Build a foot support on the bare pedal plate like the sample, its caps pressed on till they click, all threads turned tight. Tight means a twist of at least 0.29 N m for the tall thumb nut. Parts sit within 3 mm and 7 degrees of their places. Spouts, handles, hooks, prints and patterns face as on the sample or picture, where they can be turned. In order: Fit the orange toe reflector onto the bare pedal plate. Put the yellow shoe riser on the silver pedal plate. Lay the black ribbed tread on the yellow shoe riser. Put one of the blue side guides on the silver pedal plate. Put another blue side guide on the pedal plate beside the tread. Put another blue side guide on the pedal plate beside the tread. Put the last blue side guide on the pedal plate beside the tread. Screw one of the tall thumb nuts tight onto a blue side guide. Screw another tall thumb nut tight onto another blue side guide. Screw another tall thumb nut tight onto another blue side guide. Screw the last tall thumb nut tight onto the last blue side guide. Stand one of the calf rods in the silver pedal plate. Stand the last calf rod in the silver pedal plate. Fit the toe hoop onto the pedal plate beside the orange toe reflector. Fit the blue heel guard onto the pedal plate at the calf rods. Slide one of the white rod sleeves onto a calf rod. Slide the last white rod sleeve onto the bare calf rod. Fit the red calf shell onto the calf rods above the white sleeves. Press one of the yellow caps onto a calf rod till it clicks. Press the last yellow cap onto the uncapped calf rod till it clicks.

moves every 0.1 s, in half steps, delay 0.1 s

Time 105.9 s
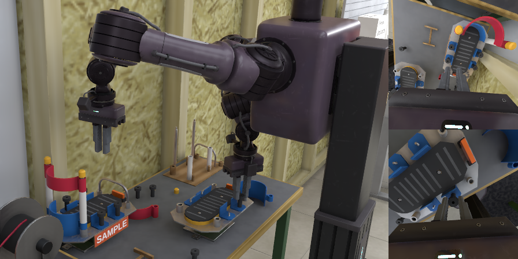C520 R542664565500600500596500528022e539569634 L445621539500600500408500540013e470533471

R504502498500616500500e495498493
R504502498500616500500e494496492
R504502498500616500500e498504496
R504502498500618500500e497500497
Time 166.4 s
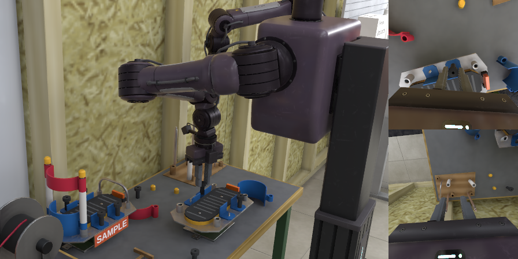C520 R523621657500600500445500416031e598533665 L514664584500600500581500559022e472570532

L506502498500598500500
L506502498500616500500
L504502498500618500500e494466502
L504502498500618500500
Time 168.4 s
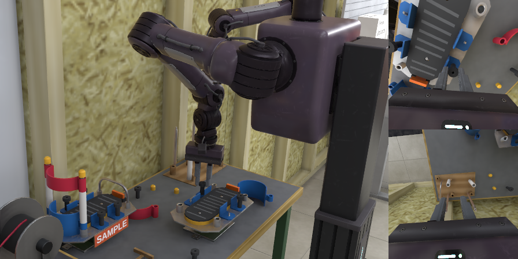C520 R523621657500600500445500416031e598533665 L514664583500600500406500535022e479543545

L504502500498616501500e492502491
L506502499498618501500e492506492
L506502499498618501500e492506492
L506502499498616501500e496496495
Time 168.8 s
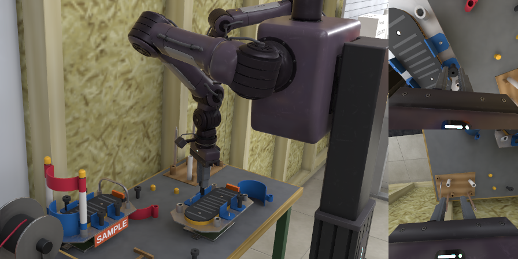C520 R523621657500600500445500416031e598533665 L514664583500600500468500595022e479543545

L506502499498608501500
L506502498498568501500
L506502498498526501500
hold
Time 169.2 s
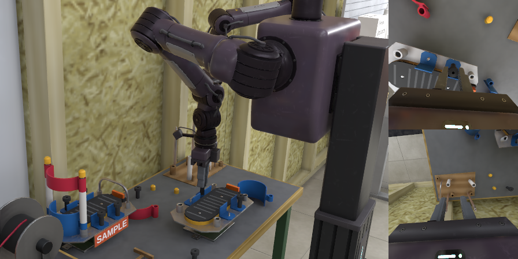C520 R523621657500600500445500416031e598533665 L514664584500600500538500592022e481541547

hold
L506502498500500500510
L506502498500500500509
hold
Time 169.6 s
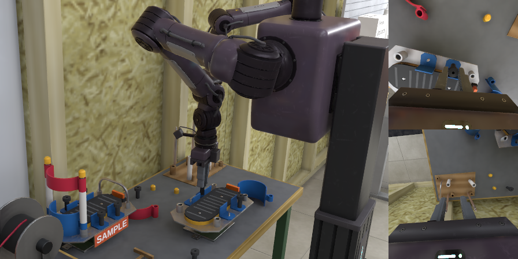C520 R523621657500600500445500416031e598533665 L514664584500600500541500591022e481540547

hold
hold
hold
L503500503500494500500
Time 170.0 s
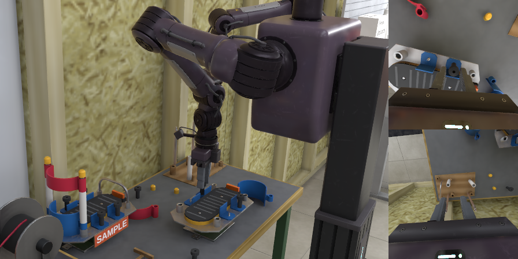C520 R523621657500600500445500416031e598533665 L514664583500600500541500591031e481540547

L503500503500460500500
L503502501500426500500
L502502499500412500500
L502502499498410501500
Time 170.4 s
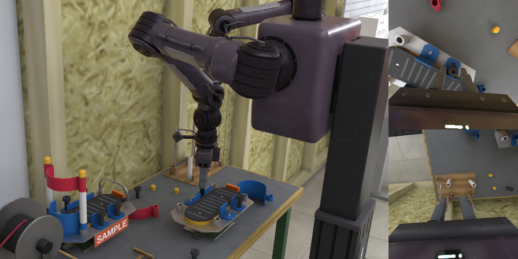C520 R523621657500600500445500416031e598533665 L514664583500600500504500600031e479543545

L503502501498408501500
L504500500500414500500
L504500500500448500500
L504502500500482500500
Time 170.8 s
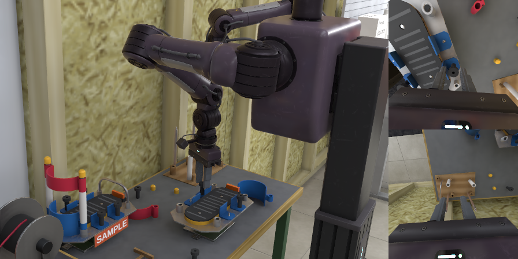C520 R523621657500600500445500416031e598533665 L514664583500600500444500583031e476550541

hold
L503500501501500502469
L503500501
hold
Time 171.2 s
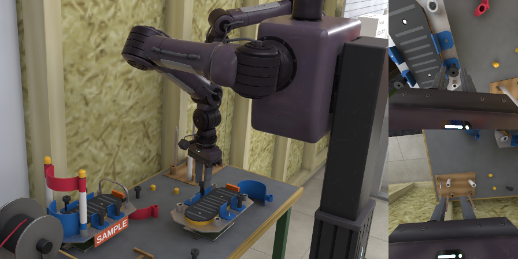C520 R523621657500600500445500416031e598533665 L514664583500600500441500581031e475551541

L504502500
hold
hold
hold
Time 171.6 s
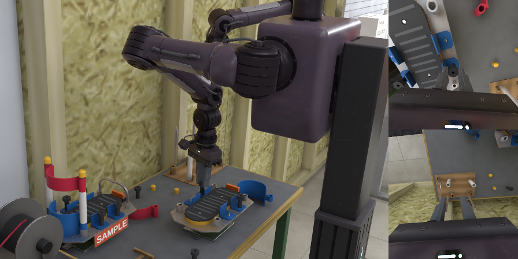C520 R523621657500600500445500416031e598533665 L514664583500600500441500581022e475551541

hold
L504502500498536501500
L504502500498570501500
L504502500498582501500
L504502498498580501500
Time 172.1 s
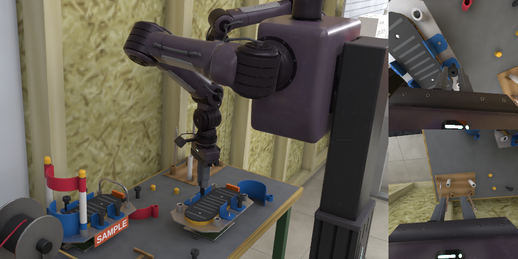C520 R523621657500600500445500416031e598533665 L514664583500600500477500597022e477547543

L504502498500552500500
hold
L504502498498508501500
hold
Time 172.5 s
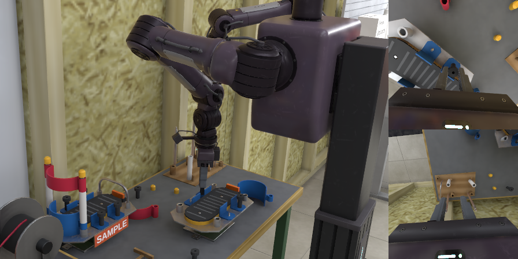C520 R523621657500600500445500416031e598533665 L514664583500600500497500600022e478545544

hold
L504502498500504500510
hold
hold
hold
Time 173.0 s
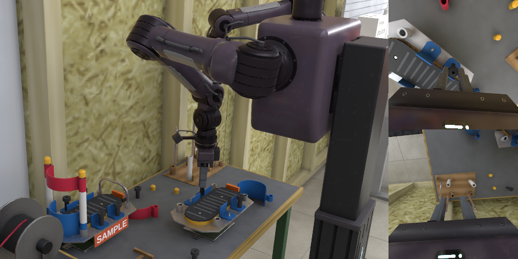C520 R523621657500600500445500416031e598533665 L514664583500600500498500600022e478545544

L505500502500502500500
L503500503
hold
hold
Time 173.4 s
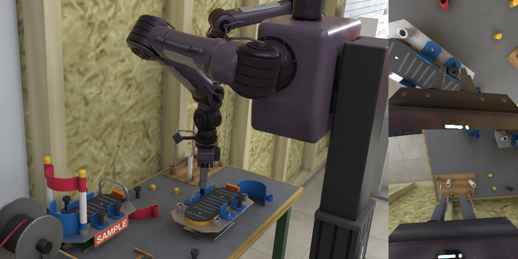C520 R523621657500600500445500416031e598533665 L514664583500600500500500600032e478545544

hold
L504488500
L503472501500496500500
L495460504500484500500
